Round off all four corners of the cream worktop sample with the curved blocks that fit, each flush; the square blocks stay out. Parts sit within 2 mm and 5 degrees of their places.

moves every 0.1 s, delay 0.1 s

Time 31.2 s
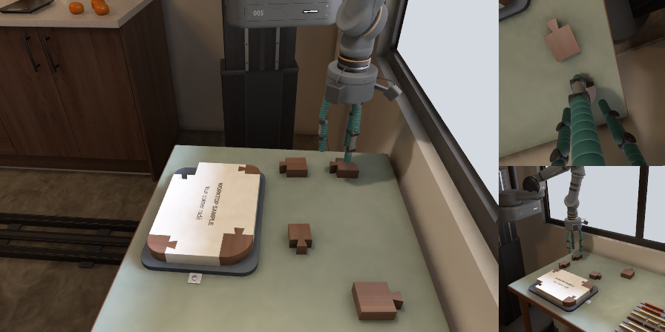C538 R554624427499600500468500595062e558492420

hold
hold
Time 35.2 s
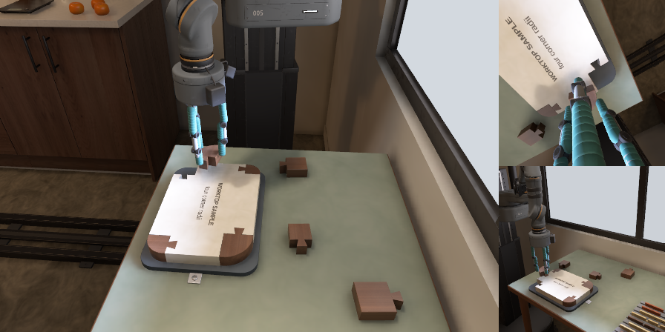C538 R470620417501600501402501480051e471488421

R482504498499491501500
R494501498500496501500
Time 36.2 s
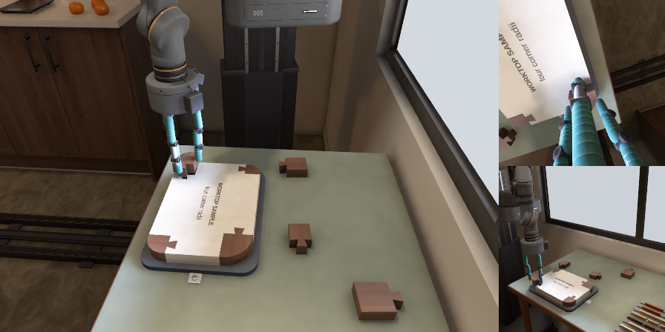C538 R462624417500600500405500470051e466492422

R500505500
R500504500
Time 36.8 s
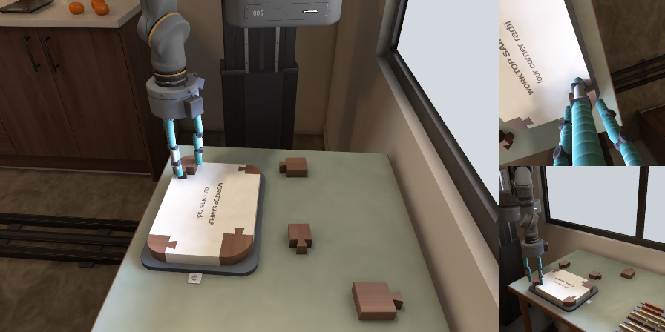C538 R462625417500600500405500469051e466493421

R500508500
R500509500
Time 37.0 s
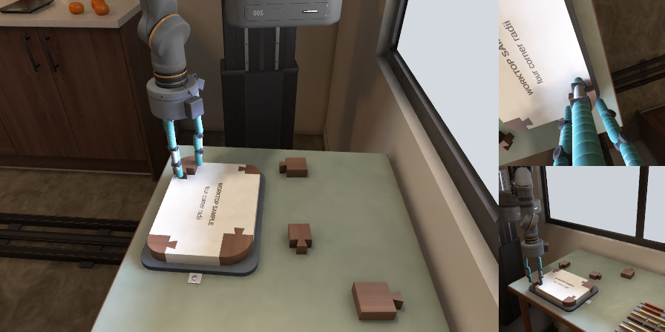C538 R462627417500600500405500469051e466494421

R500507499
hold
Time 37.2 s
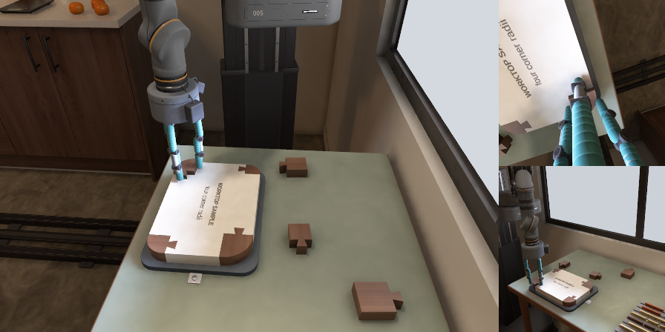C538 R462629417500600500405500470051e465496420

hold
R500500500
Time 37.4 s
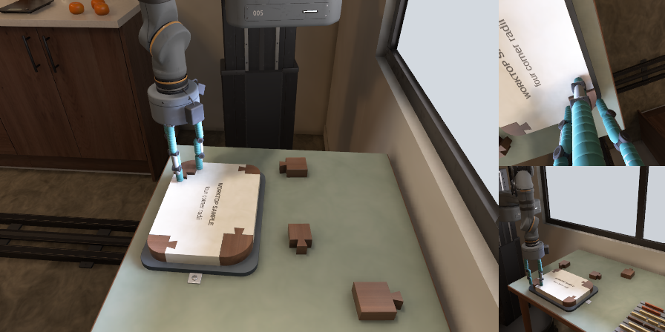C538 R462629417500600500405500470051e465497420

hold
R500500500500500500510
R500500500500500500509
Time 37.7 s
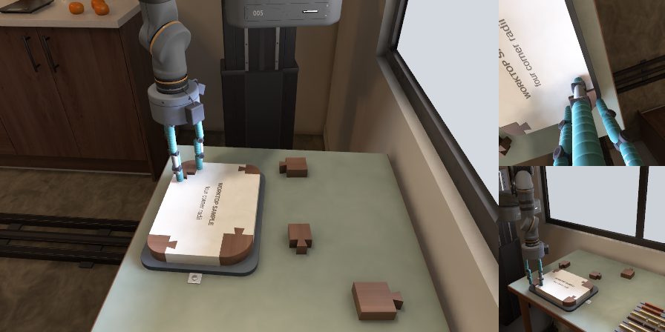C538 R462629417500600500405500470053e465497420

hold
hold
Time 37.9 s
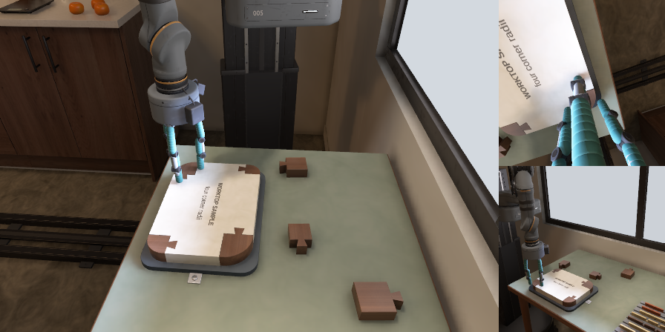C538 R462629417500600500405500470060e465497420

hold
hold
R500494500500500500540
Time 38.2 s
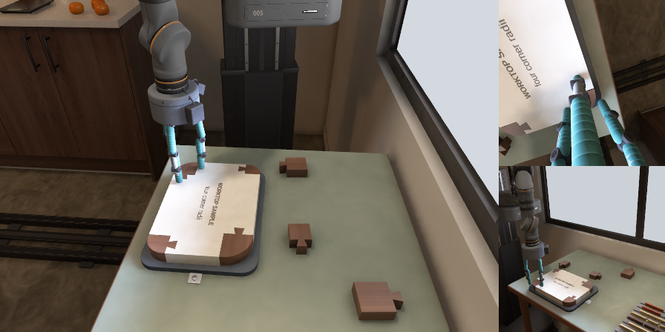C538 R462629417500600500405500470060e465497420

R500485500500500500540
R500473500500500500540
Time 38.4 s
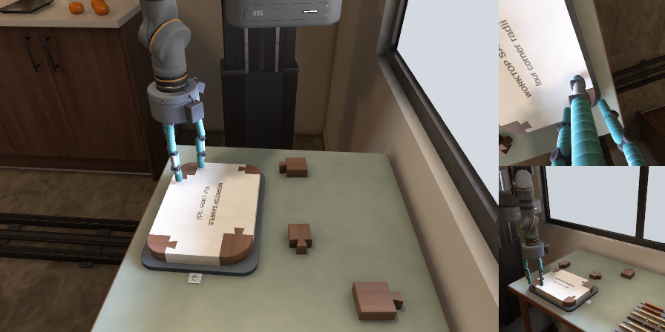C538 R462626417500600500405500470064e466494421

R500463500500500500540
R500454500500500500540
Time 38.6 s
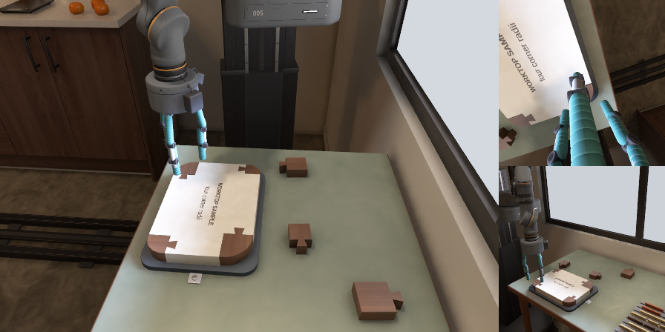C538 R462618417500600500405500469079e469486424

R500452500500500500540
R500458500500500500540
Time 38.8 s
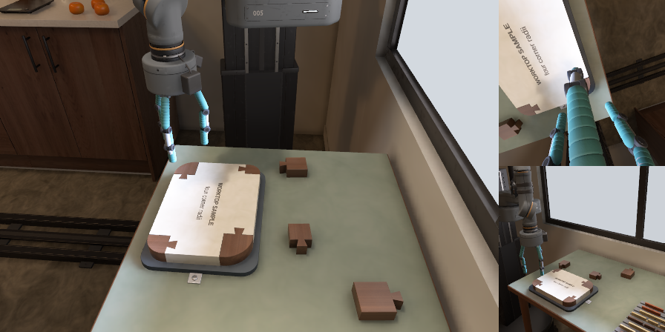C538 R462607417499600499405499469097e473477430

R500469500
R500484500
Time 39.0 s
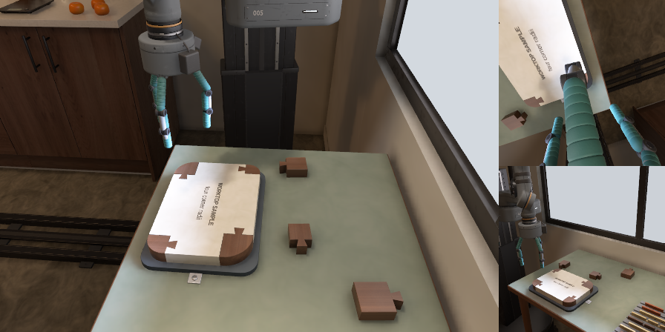C538 R462602417499600499405499470110e475474432

hold
hold
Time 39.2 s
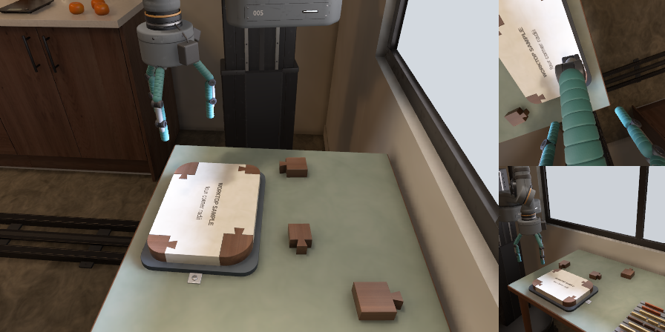C538 R462599417499600499405499470128e476471435

hold
hold
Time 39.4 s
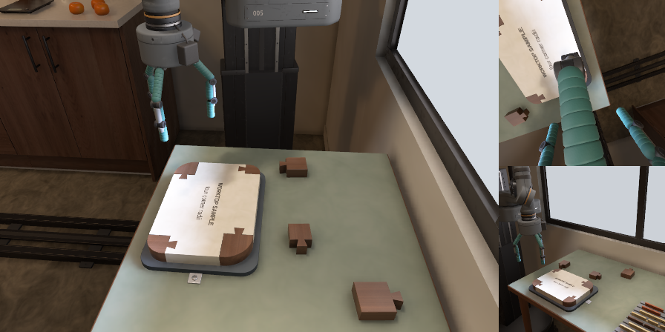C538 R462599417500600500405500470128e476471435

hold
hold
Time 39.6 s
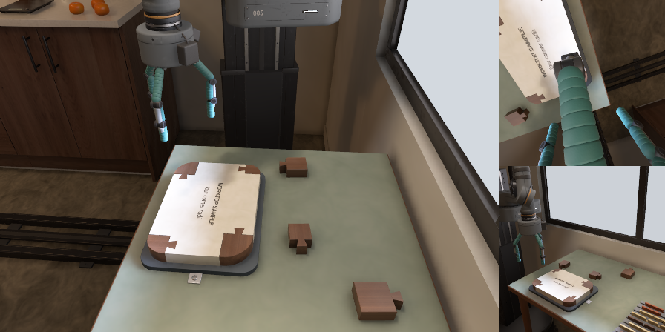C538 R462599417500600500405500470128e476471435

hold
hold
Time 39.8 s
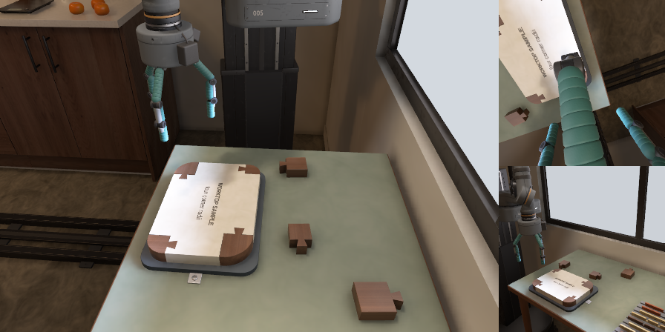C538 R462599417500600500405500470128e476471435

hold
hold
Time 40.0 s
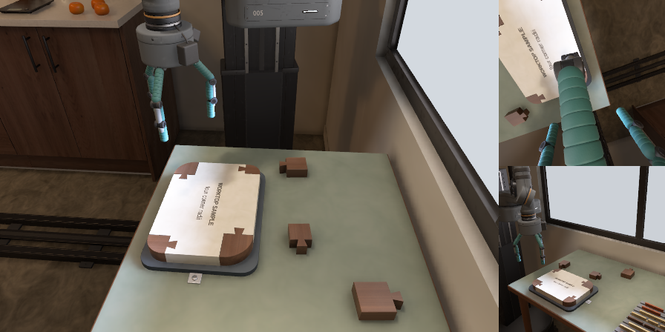C538 R462599417500600500405500470128e476471435

done
